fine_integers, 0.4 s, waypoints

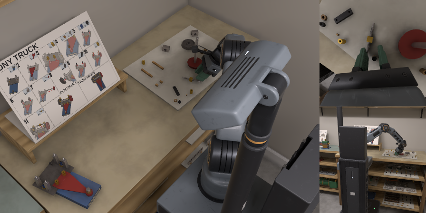R 435 -380 39, 39 38 -84, 71 -71 0, 27. Base. Camera -205 616 1186, 43 -49 -76, -75 -66 0
43478,-38031,3895,-26082,-10784,-7778,2697,0,0,0

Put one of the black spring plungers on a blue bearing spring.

43476,-38023,3775,-26092,-10774,-7778,2297,-2,1,5
